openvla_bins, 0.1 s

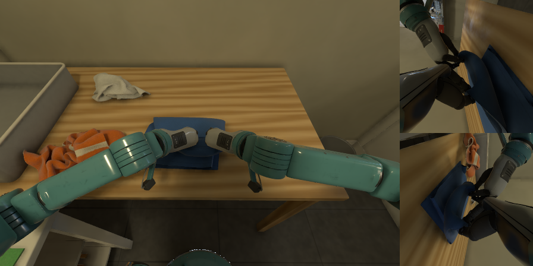R 65 14 543, 17 -9 98, -95 -27 14, 0, tips 14 37 124, 22 51 126, 2 49 126. L -54 11 545, -15 -9 98, -96 25 -13, 1, tips 14 -33 125, 22 -49 125, 8 -49 126. Base. Head 0 53. Camera 528, 0 -61 -79

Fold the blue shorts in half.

128 135 130 129 128 127 0 128 128 128 128 128 128 128 128 128 128 135 130 129 128 129 0 128 128 128 128 128 128 128 128 128 128 128 128 128 128
